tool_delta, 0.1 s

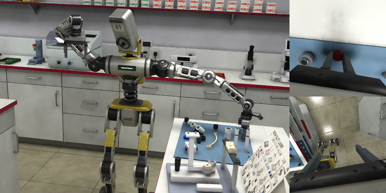R -393 363 2050, 0 100 0, -98 0 17, 110. L 653 823 2027, 0 100 0, -32 0 -95, 29. Base. Camera 846, 1 28 96, 100 -4 0

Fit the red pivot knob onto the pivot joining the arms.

L500500496500500500490 B500500500
